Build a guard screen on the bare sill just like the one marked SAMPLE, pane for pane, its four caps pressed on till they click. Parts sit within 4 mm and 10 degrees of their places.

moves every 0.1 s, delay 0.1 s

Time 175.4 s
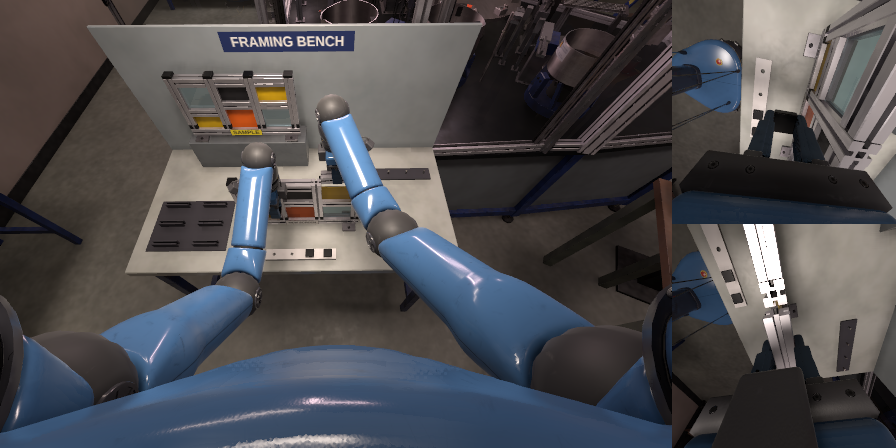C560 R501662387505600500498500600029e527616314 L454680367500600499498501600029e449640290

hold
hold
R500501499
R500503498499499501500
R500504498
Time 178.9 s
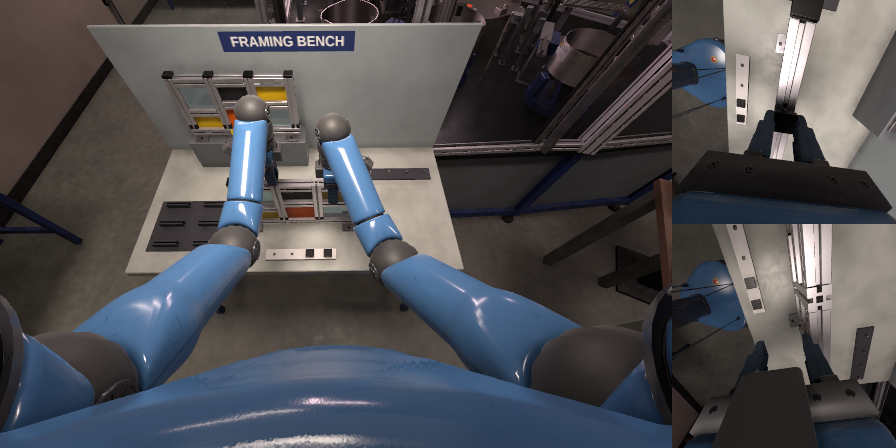C560 R497667369499600499498501600050e530631298 L452662386501600499498501600029e449625309

R493544478
R494547481500500500500
R495547481
R497546480
R498546480
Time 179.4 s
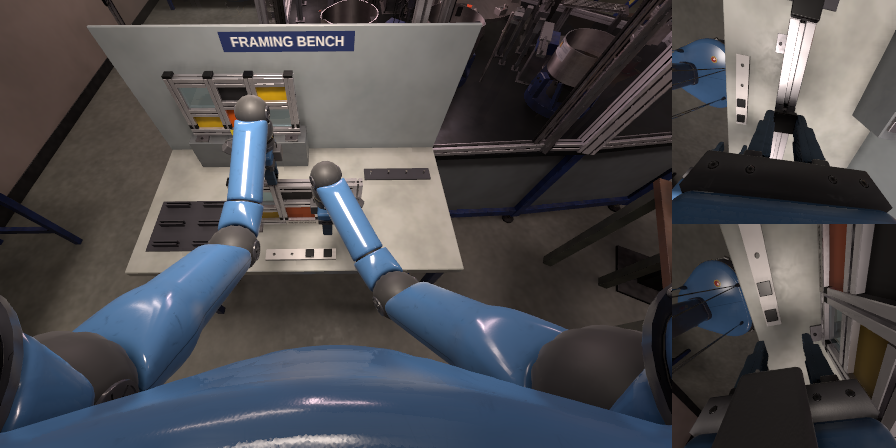C560 R493693357500600499498501600050e532639286 L452662386501600499498501600029e449625309

R499545485501500500500
R500542491
R500531496
R500520499
R500509501
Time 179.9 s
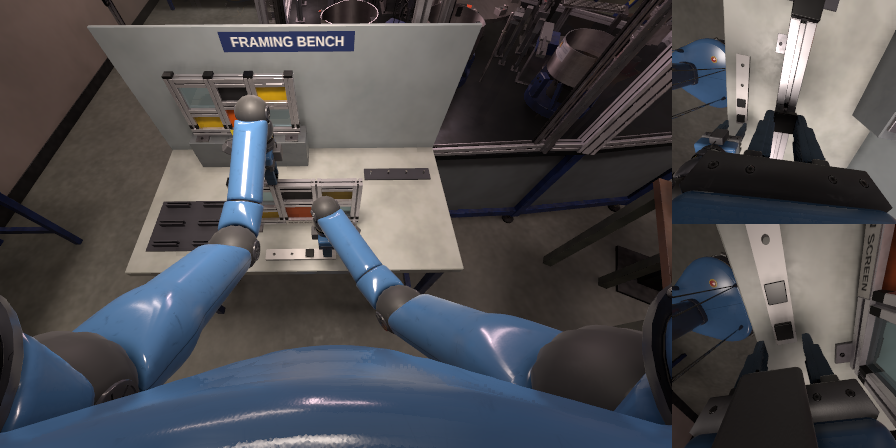C560 R493714351500600500498500600050e533641284 L452662386501600499498501600029e449625309

R500502500
hold
hold
hold
L500502499500500502500
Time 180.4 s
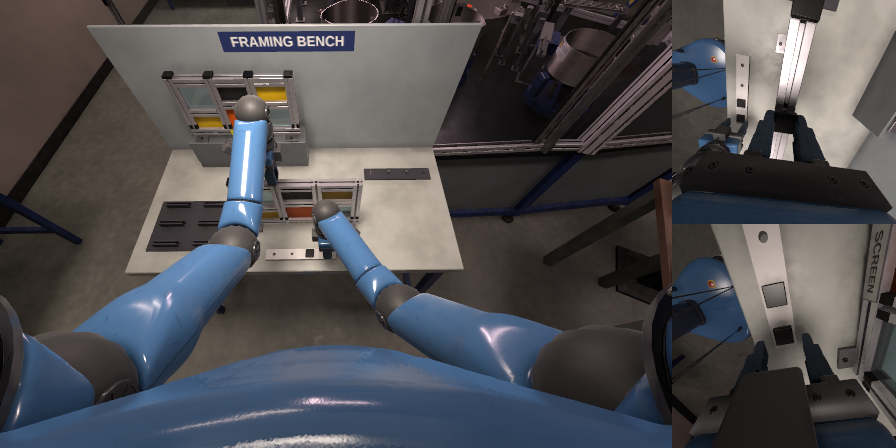C560 R493716351500600500498500600050e533641284 L452662386501600499498501600029e449625309

L500504498
L500505499500500502500
L500505499
L500506499
L500506500
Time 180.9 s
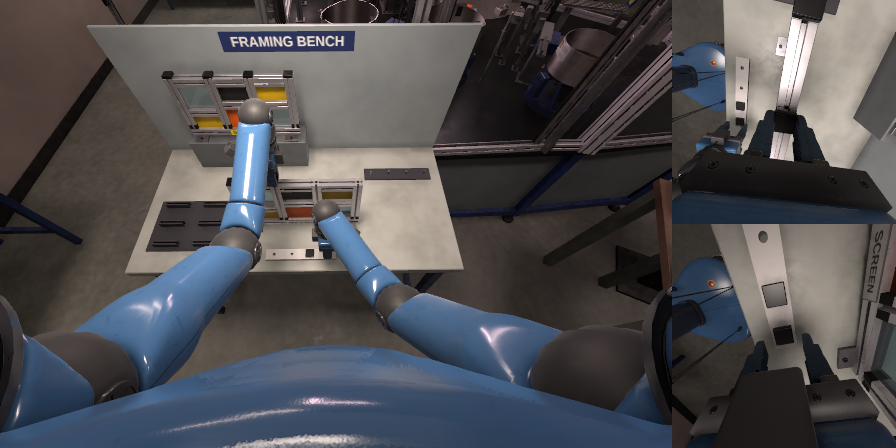C560 R493716351500600500498500600050e533641284 L452665385498600499498501600029e449626308

L500507500
L500508500
L500511499
L500514499
L499514499
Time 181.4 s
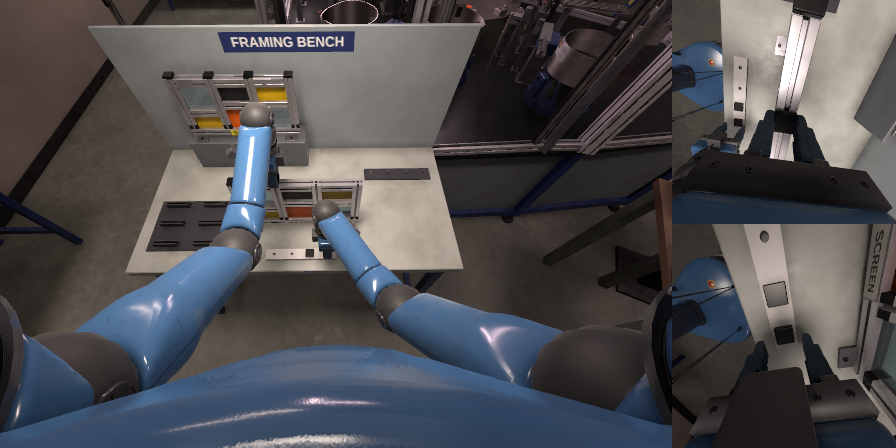C560 R493716352500600500498500600050e532641285 L452667387498600500498500600029e449626309

L499514499499500500500
hold
hold
R499509503 L499507499499500500516
R499517504499501499500 L499502499
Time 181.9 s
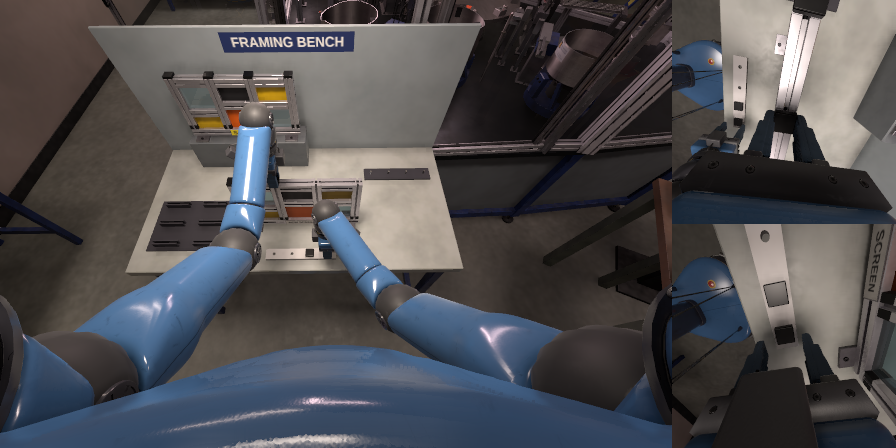C560 R493717352500600500498500600050e532640285 L452666386499600500498500600029e449626309

R499517503 L499501500
R500513501500500500468 L500499500
R500508499
R500503499
L500498499
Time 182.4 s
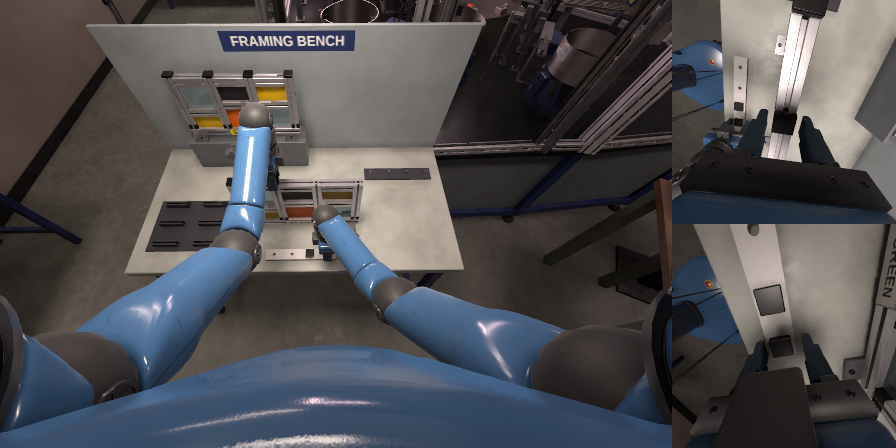C560 R493723352500600499499501600050e531638287 L452667385499600500498500600045e449627308

hold
hold
L500499501500500500505
L501493500501500500500
R500499501 L504486497502500500500
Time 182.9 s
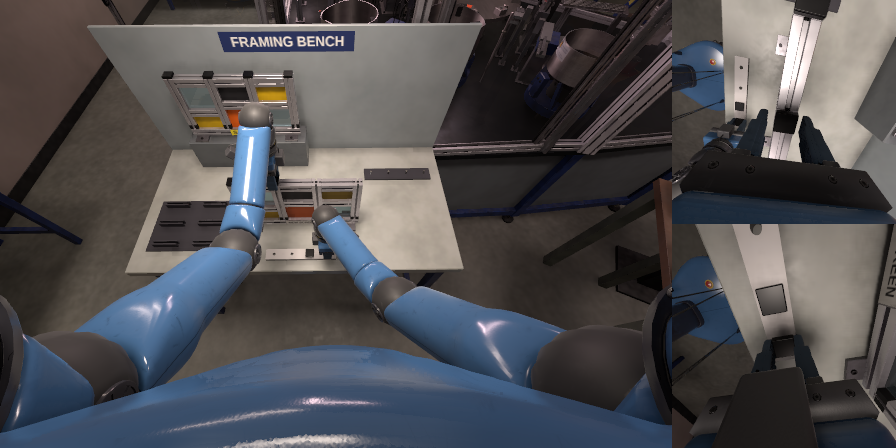C560 R493723352500600499499501600029e531638287 L452666385499600500498500600045e449627308

R500490501 L513487489505500499500
R501479501 L521492481508500498500
R502473503 L526501472509500499500
R505471504 L527510467507500499500
R511465509501500500500 L523523467
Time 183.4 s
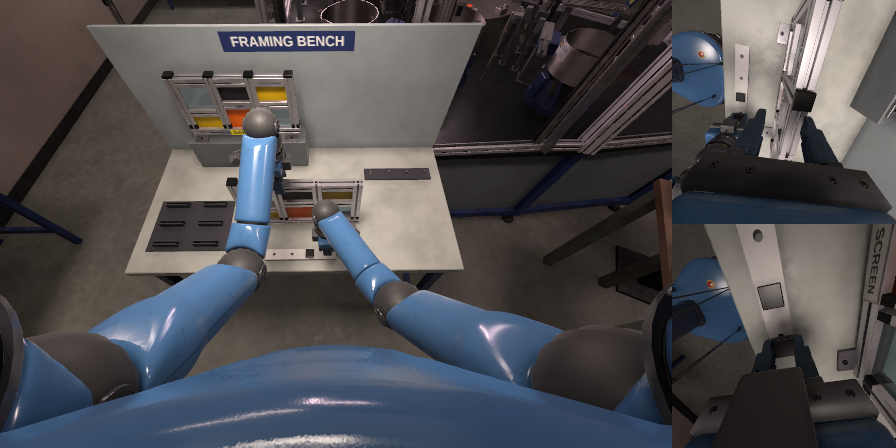C560 R493714353500600500499500600029e533640285 L462662375500599512498488599050e453637293

R516459515502500501500 L517533470501501499500
R517457517503500502500 L511541474498501499500
R517456516504500502500 L508545478496500500500
R516454513505500501500 L507546480495500500500
R514452511505500501500 L508546481494501500500
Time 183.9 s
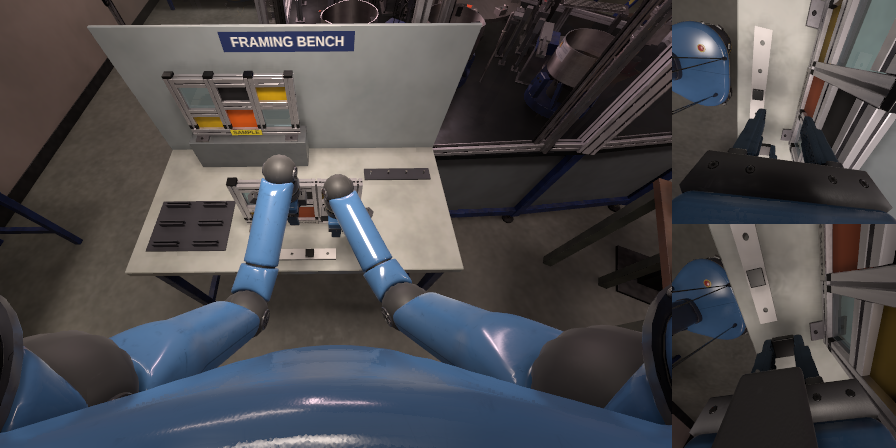C560 R502691361497600506499494600029e537641285 L470683361501599510499490599050e453645278

R512451510504500501500 L510546482494501501500
R510452513502500501500 L512545483494500501500
R512458521 L512543486496500500500
R514465529499499499500 L511539490497500500500
R516475536496500498500 L507530494
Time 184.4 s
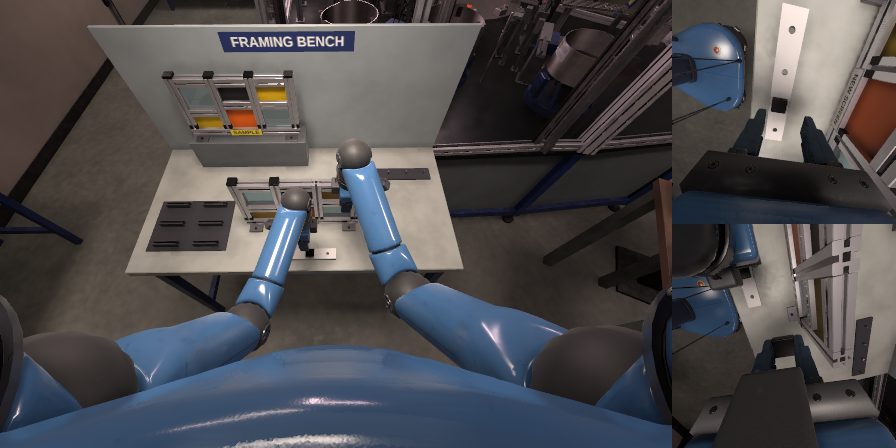C560 R509666370495599511499489599029e537635296 L476708352500600500499500600050e455646275

R518483539494500498500 L502519499
R516489533494500497500 L500509500
R513495523495500497500
R507504512497500498500
R502510503
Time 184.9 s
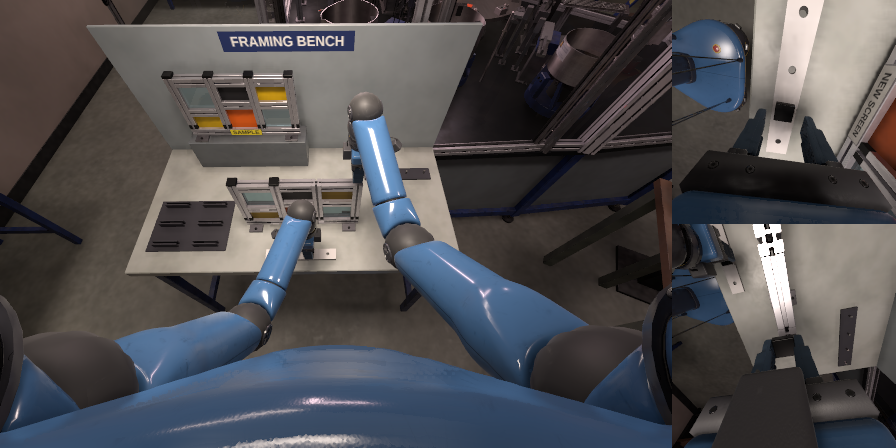C560 R517659386500600500499500600029e537622312 L477716351500600499499501600050e455646275

R500509499500500500500
hold
L500500500
hold
hold
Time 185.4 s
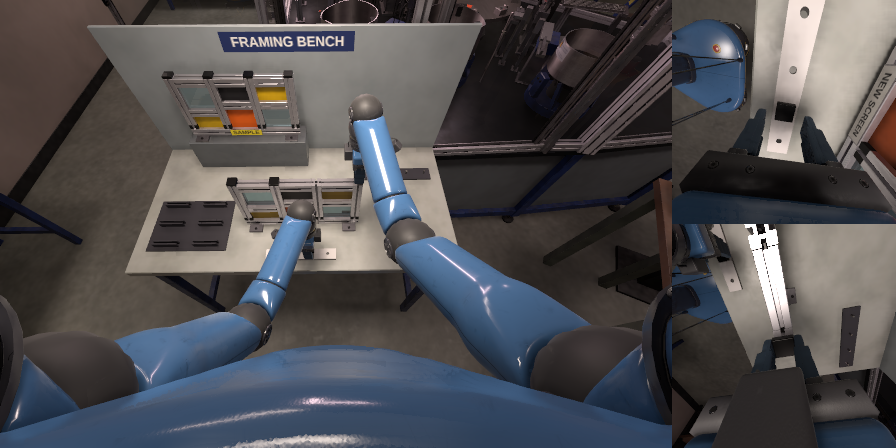C560 R517662387500600500499500600029e537622312 L477716351500600499499501600050e455646275

hold
hold
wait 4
R499502499
R499504499500499501500
R500505499
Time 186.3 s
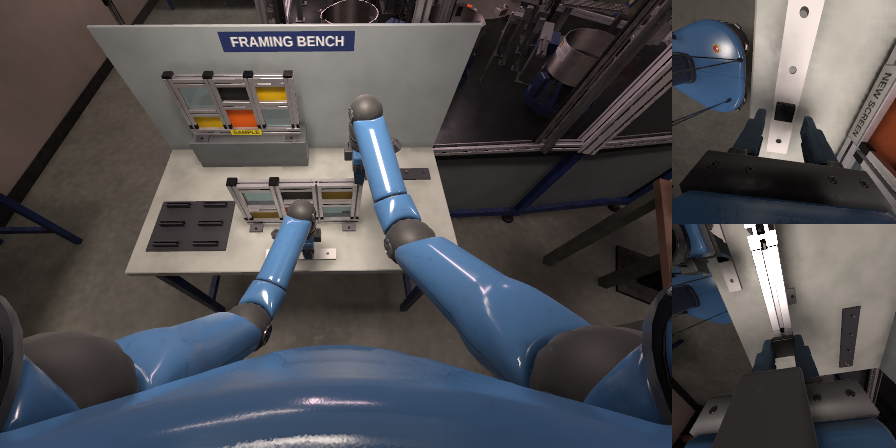C560 R517663386500600500498500600029e537622311 L477716351500600499499501600050e455646275

R500505500
R500506500
R500506500
R500507500
R500508499
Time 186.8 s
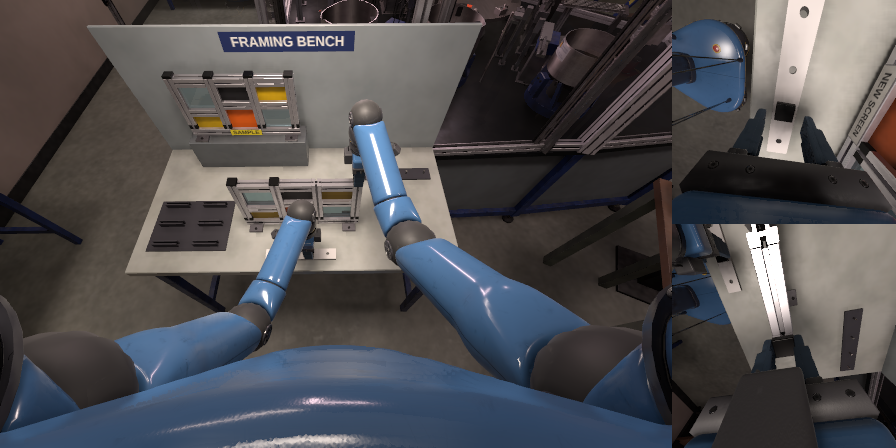C560 R517666387499600500498500600029e537623311 L477716351500600499499501600050e455646275

R500511499
R500514499
R500514500
hold
hold
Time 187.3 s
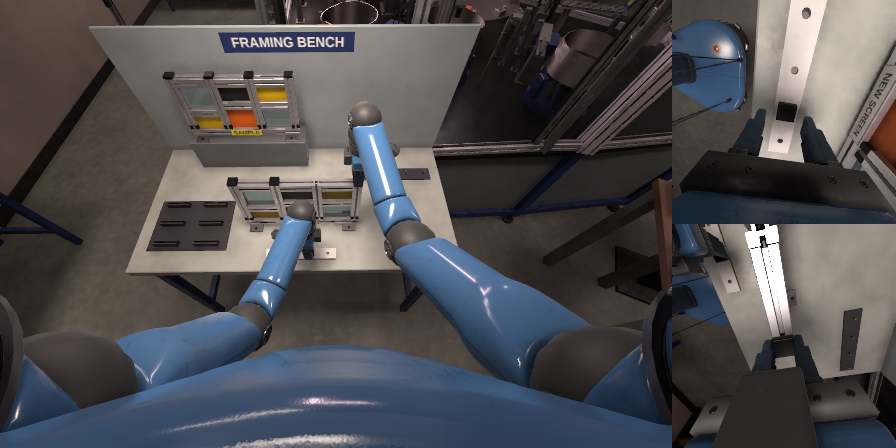C560 R517667388500600501498499600029e537623313 L477716352500600500499500600050e455646277

hold
R500507499499500500516 L500509504
R500501499 L500517505500499500500
R500500500 L500518504
L500514502500500500469
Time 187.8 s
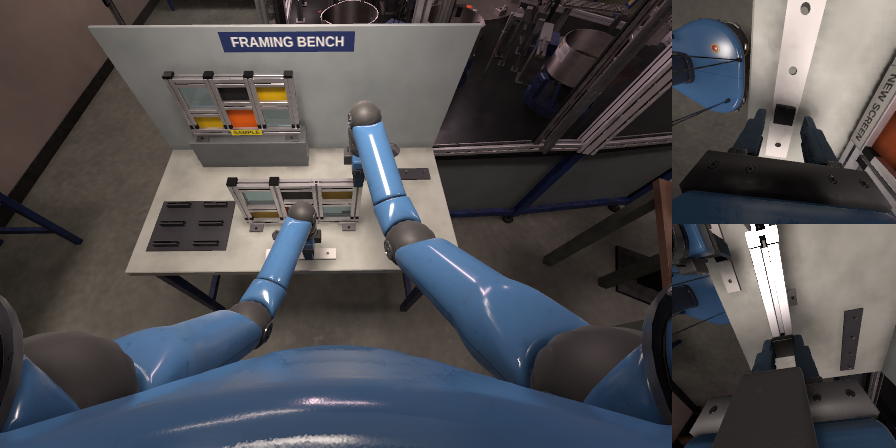C560 R517666387500600500498500600029e537623311 L477720352500600499498501600050e455645277

L500508500
R500498498501500500540 L500503499
R501492498501500500540
R505488498501500500535
R517491494504500498500
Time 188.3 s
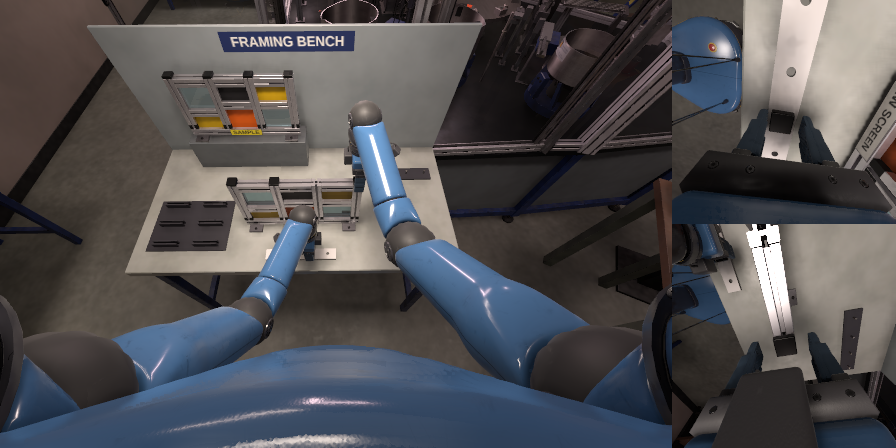C560 R517664386500600501498499600080e538623311 L477724352500600499499501600031e456645278

R529497487507500497500
R539500482510500496500 L500500501
R545500479511500495500 L500499501
R547500477511500495500 L500490501
R546500476511500495500 L500480502
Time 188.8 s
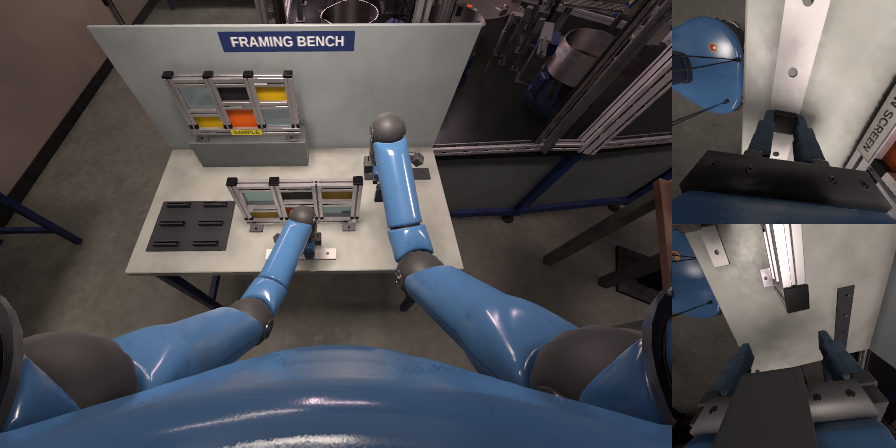C560 R536662378506598518497483598094e547638293 L477723352500600499499501600029e455645277

R546500475510500495500 L500475504502500500500
R545500475509500495500 L501474505
R544500474509500496500 L504468512503500499500
R544500473508500496500 L506461519505500499500
R545500473508500496500 L506456519505500499500
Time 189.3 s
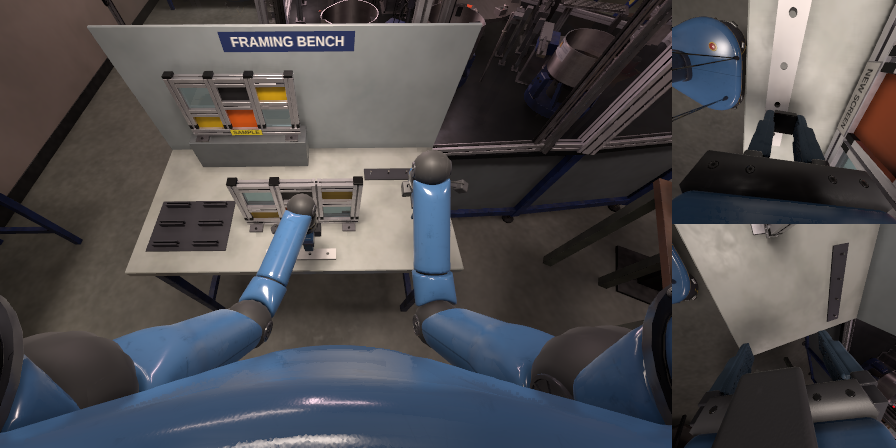C560 R562662363513592536495464593094e555648271 L478707356501600504499496600029e456645278

R545500474507500496500 L506454517505500498500
R542501475506501497500 L505453513505500498500
R538501478506501497500 L504452511504500499500
R529501484504500498500 L503451511
R519501490502500499500 L503453511501500500500
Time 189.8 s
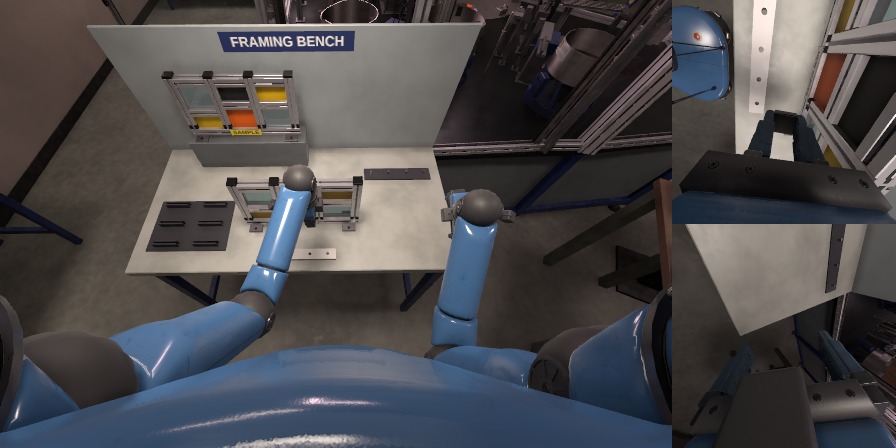C560 R585663350519586547493453588094e556651254 L481681365504599513498487599029e457642284

R509500496 L504457518499500500500
L505463525497500501500
L505471533495500501500
L506480537493500502500
L505489532493500502500
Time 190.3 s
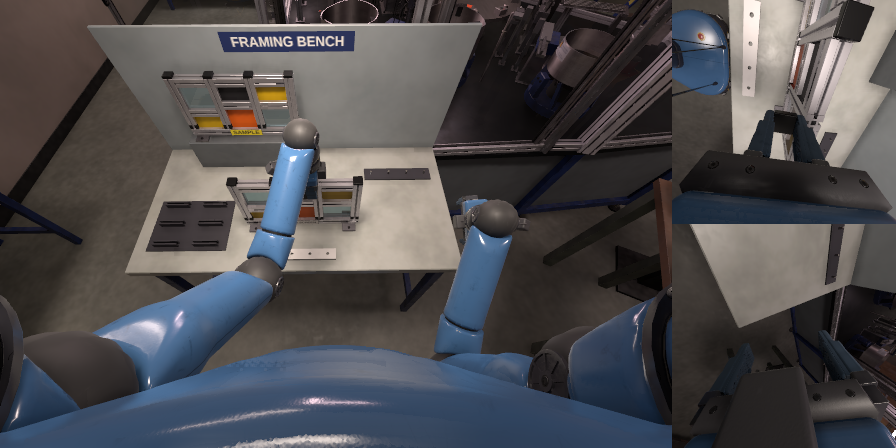C560 R588663348519586548493452588094e556651253 L483660378502600507499493600029e462628304

L504497523494499502500
R500500499 L502506512
L500511503499500500500
L499509499
L500503499
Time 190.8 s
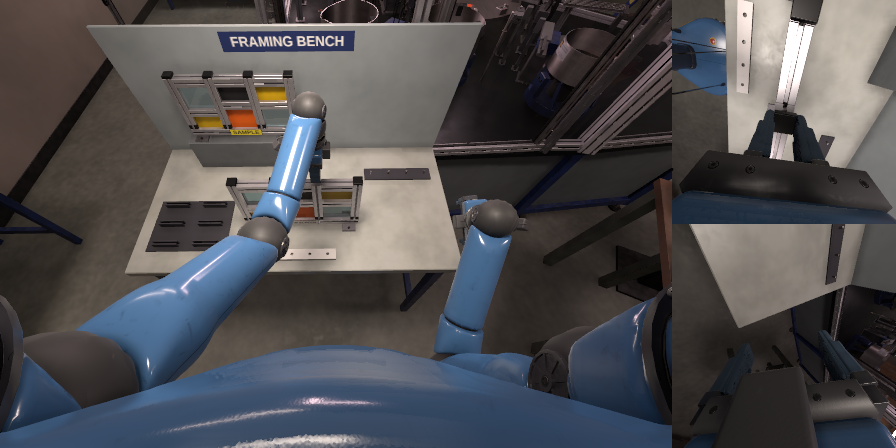C560 R588663348519586548493452588094e556651253 L484662386500600499498501600029e464621311

hold
hold
hold
L500500500
L500501499501500500500
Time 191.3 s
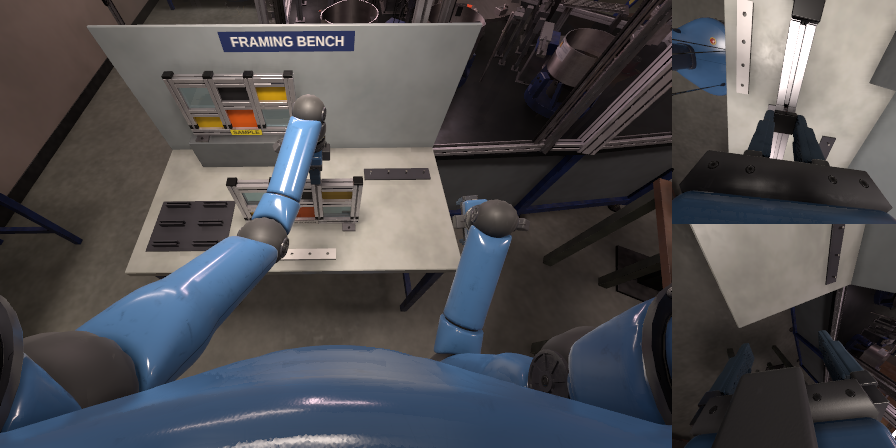C560 R588663348519586548493452588094e556651253 L485662386500600499498501600029e464621311

L500502499501499501500
L500504498501499502500
L500505499
L500506500
L499506500
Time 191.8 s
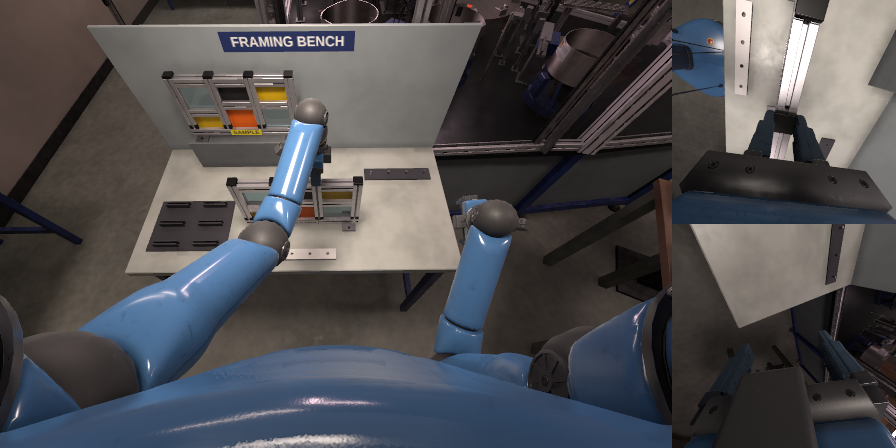C560 R588663348519586548493452588094e556651253 L485664386498600501497499600029e464622310

L499507499
L500508500
L500508500
L499512499
L500513499
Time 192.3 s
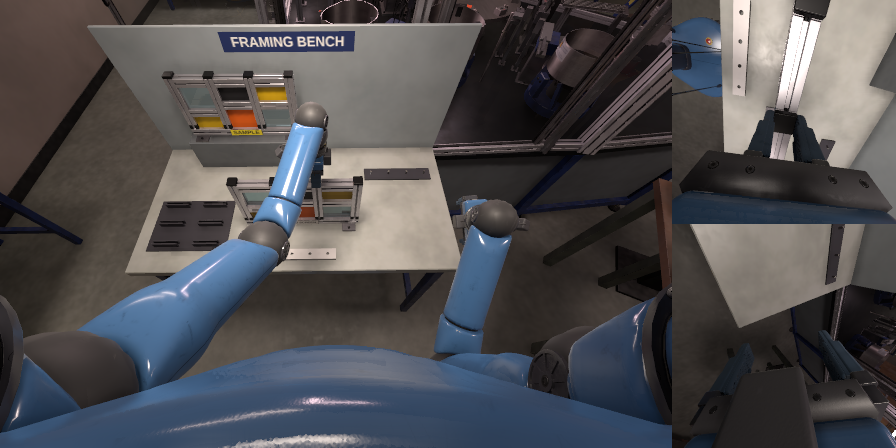C560 R588663349519585548493452588094e556651254 L485667387499600501497499600029e464622311

L499513499
hold
L499513500
hold
L499509499499500501516
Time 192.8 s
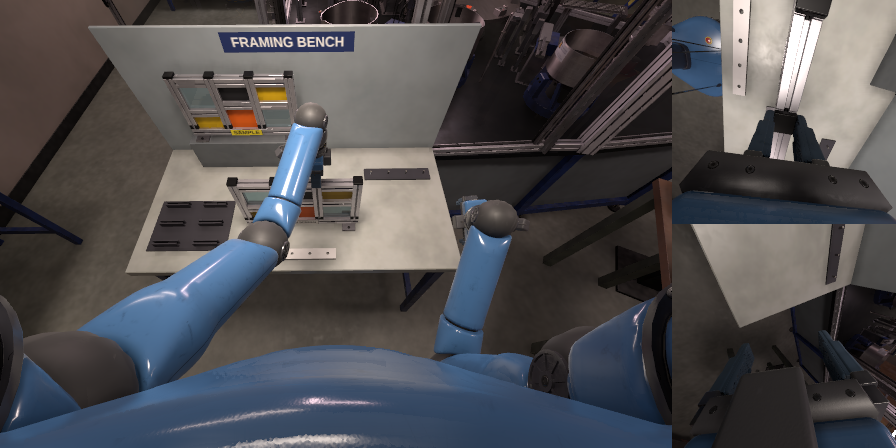C560 R588663349519585548493452588094e556651254 L485667387499600501497499600029e464622311

L499503499
L499500500
L499499500
hold
hold
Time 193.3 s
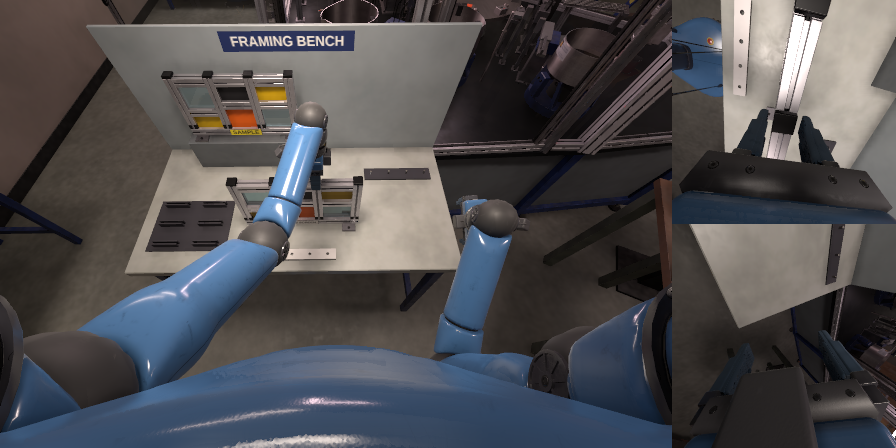C560 R588663348519586548493452588094e556651253 L485667386499600500497500600045e464622310

L499495498501500500540
L498489498501500500540
L491489496502500501535
L479493492505500502500
L467496485507500503500
